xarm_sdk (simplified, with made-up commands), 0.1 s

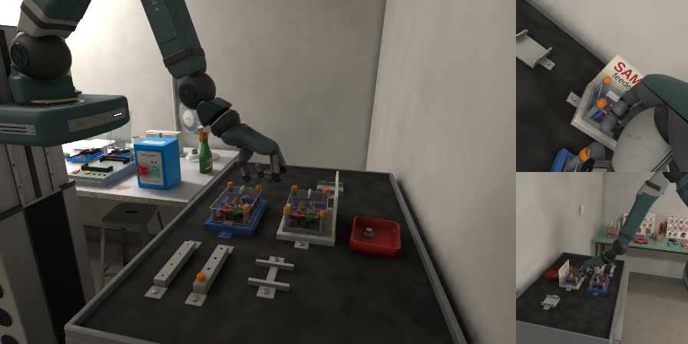R 580 -24 57, 12 3 -99, 98 -14 12, 7, tips 17 31 108, 18 63 108, 6 44 74. Base. Camera 711 -655 315, -21 92 -33, 97 23 1
arm.set_servo_cartesian([580.4, -23.9, 57.3, 173.2, -2.9, 82.4])
arm.set_gripper_position(60)
arm.move_thumb(17.4, 31.3, 107.6)
arm.move_index(17.7, 62.5, 108.1)
arm.move_middle(6.3, 43.6, 73.5)
base.move(0.0, 0.0, 0.0)

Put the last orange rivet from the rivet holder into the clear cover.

arm.set_servo_cartesian([580.2, -28.9, 58.8, 173.2, -3.0, 82.1])
arm.set_gripper_position(59)
arm.move_thumb(17.4, 31.8, 107.2)
arm.move_index(17.5, 62.4, 108.0)
arm.move_middle(6.3, 43.7, 74.1)
base.move(-0.1, 0.0, 0.0)
